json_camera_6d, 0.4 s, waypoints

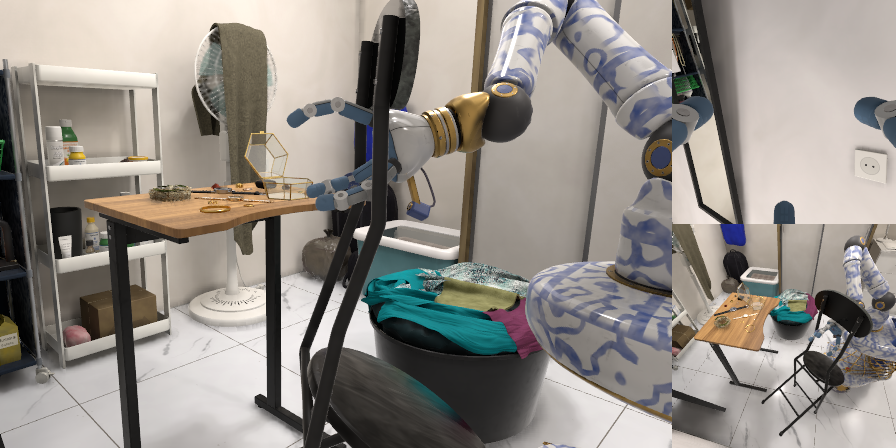R -27 -65 611, -95 30 -10, 0 -31 -95, 111, tips 0 -63 146, 54 32 147, -55 32 147. Base. Camera 875, 2 -98 -21
{"arm": {"position": [-0.027, -0.065, 0.611], "rotation": [0.319, 0.901, -0.295, -0.002, -0.310, -0.951], "gripper": 0.111, "thumb": [0.000, -0.063, 0.146], "index": [0.054, 0.032, 0.147], "middle": [-0.055, 0.032, 0.147]}, "base": [0.000, 0.000, 0.000]}

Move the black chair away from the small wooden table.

{"arm": {"position": [-0.025, -0.054, 0.538], "rotation": [0.203, 0.912, -0.357, -0.299, -0.290, -0.909], "gripper": 0.111, "thumb": [0.000, -0.064, 0.146], "index": [0.054, 0.032, 0.147], "middle": [-0.055, 0.032, 0.147]}, "base": [0.000, 0.000, 0.000]}
